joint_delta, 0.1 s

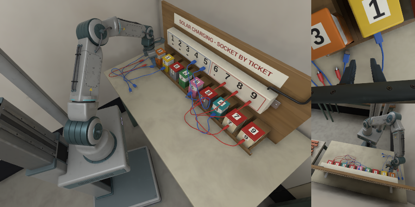R joints -67 50 -24 78 18 53 40, 449 489 81, 9 0 -100, 1 -100 0, 31. Torso joints 494. Base. Camera 314 -368 784, 7 60 -80, 96 -25 -10

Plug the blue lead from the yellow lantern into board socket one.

R463575466393533558695500 B500500500
